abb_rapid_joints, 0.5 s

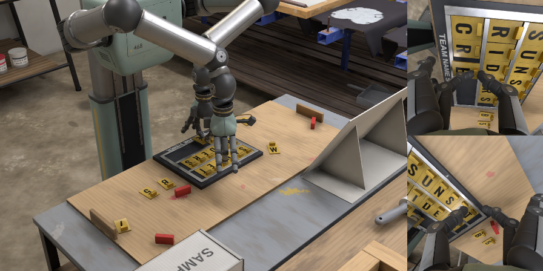R joints 118 9 -133 91 -51 26 -151, 567 -74 104, 0 0 -100, 79 -61 0, 26, tips 0 -23 145, 23 100 131, 0 21 146, -23 102 129. L joints 104 9 -111 113 -67 7 12, 400 -2 66, -4 0 -100, 100 0 -4, 3, tips 0 12 144, 23 -79 144, 0 -8 145, -23 -84 143. Torso joints 755. Base. Camera 1558 -1018 987, -65 57 -51, 67 74 -3
T_ROB_R: MoveAbsJ [117.8,8.8,-133.3,91.2,-50.8,26.3,-151.1], vmax, fine, tool0;
T_ROB_R: g_MoveTo 26.1;
T_ROB_R: Set_thumb [0.0,-22.8,145.2];
T_ROB_R: Set_index [23.0,100.5,131.1];
T_ROB_R: Set_middle [0.0,21.0,146.4];
T_ROB_R: Set_ring [-23.0,102.3,128.9];
T_ROB_L: MoveAbsJ [103.7,9.0,-111.0,112.7,-67.4,7.2,12.4], vmax, fine, tool0;
T_ROB_L: g_MoveTo 2.7;
T_ROB_L: Set_thumb [0.0,11.9,143.7];
T_ROB_L: Set_index [23.0,-78.8,144.4];
T_ROB_L: Set_middle [0.0,-8.4,145.3];
T_ROB_L: Set_ring [-23.0,-83.7,143.3];
Set_torso [755.2];
Set_base [0.0,0.0,0.0];

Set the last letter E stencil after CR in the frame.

T_ROB_R: MoveAbsJ [117.8,8.8,-133.3,91.2,-50.9,26.3,-151.1], vmax, fine, tool0;
T_ROB_R: g_MoveTo 26.2;
T_ROB_R: Set_thumb [0.0,-22.7,145.3];
T_ROB_R: Set_index [23.0,103.0,128.5];
T_ROB_R: Set_middle [0.0,20.9,146.5];
T_ROB_R: Set_ring [-23.0,102.4,128.8];
T_ROB_L: MoveAbsJ [103.3,7.6,-111.9,113.8,-67.6,3.5,14.1], vmax, fine, tool0;
T_ROB_L: g_MoveTo 0.0;
T_ROB_L: Set_thumb [0.0,-6.3,134.6];
T_ROB_L: Set_index [23.0,-78.4,144.6];
T_ROB_L: Set_middle [0.0,19.2,129.3];
T_ROB_L: Set_ring [-23.0,-88.6,139.6];
Set_base [-0.1,0.0,0.0];
